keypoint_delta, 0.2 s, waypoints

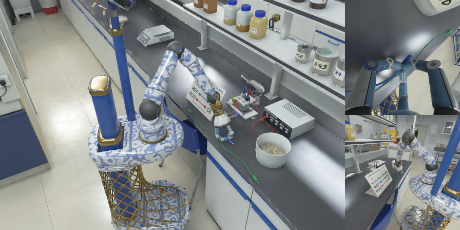R 258 1163 1220, 31 82 -48, -52 -28 -81, 2, tips 0 -9 132, 7 4 129, -8 7 133. Base. Camera 2022, -3 62 78, 100 5 0

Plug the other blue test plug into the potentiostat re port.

R499486500498499496503502503t500508495i494497497m510492492 B500500500
